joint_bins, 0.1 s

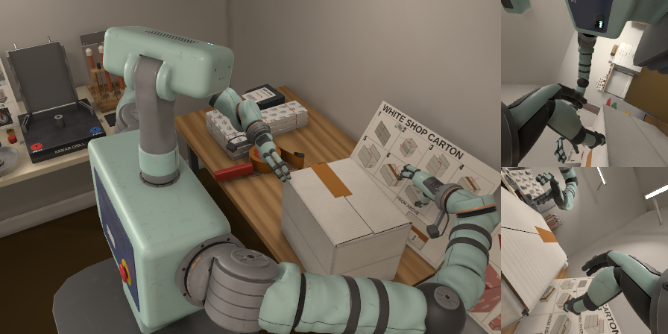R joints 71 49 -61 68 -48 58 74, 599 -85 258, 23 54 -81, -4 84 54, 60, tips 13 3 105, 18 76 105, 3 75 105. L joints 78 85 -93 126 3 39 27, 359 110 260, 22 -67 -70, 30 73 -61, 61, tips 13 -2 104, 17 -76 105, 4 -76 106. Torso joints 275. Base. Camera -132 -599 997, 38 67 -64, 87 -49 0

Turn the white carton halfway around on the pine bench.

127 127 128 127 128 128 127 190 128 128 128 128 128 128 128 128 128 126 127 128 127 128 128 126 194 128 128 128 128 128 128 128 128 128 128 128 128 128
